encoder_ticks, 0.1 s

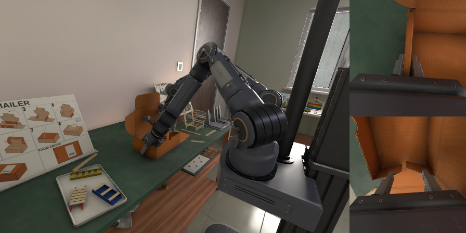R joints 4 60 27 82 -53 58 -44, 543 -82 82, 2 1 -100, 100 1 2, 67. L joints -43 71 -45 107 -40 -10 65, 534 132 22, 49 9 -87, -1 -99 -11, 16. Torso joints 538. Base. Camera 31 728 461, 48 -82 -30, -85 -53 9
2093,2727,2357,2978,1448,2712,1544,67,1558,2856,1536,3265,1588,1937,2782,16,538,0,0,2048

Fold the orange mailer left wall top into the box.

2098,2719,2358,2973,1463,2735,1536,67,1544,2890,1518,3263,1612,1920,2788,14,537,0,0,2048
